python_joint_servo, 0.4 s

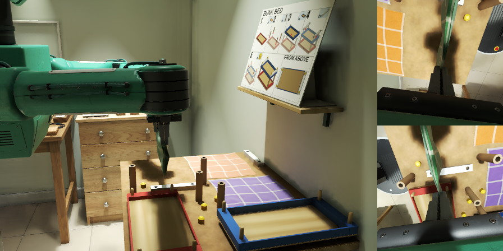R joints 93 20 -94 105 -88 86 -5, 510 -3 190, 0 0 -100, 100 -1 0, 3. L joints 84 43 -84 116 87 -94 -18, 508 167 187, -1 1 -100, -100 1 1, 3. Torso joints 624. Base. Camera 361 -998 518, 22 94 -26, 97 -23 0
right.servo_j([1.625, 0.355, -1.645, 1.837, -1.537, 1.502, -0.085])
right.gripper.move(0.003)
left.servo_j([1.472, 0.754, -1.472, 2.022, 1.520, -1.643, -0.320])
left.gripper.move(0.003)
torso.move(0.624)
base.move(0.000, 0.000, 0.000)

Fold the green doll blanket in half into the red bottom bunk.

right.servo_j([1.644, 0.519, -1.670, 1.921, -1.531, 1.491, -0.166])
right.gripper.move(0.000)
left.servo_j([1.475, 0.584, -1.476, 1.957, 1.506, -1.647, -0.217])
left.gripper.move(0.000)
torso.move(0.627)
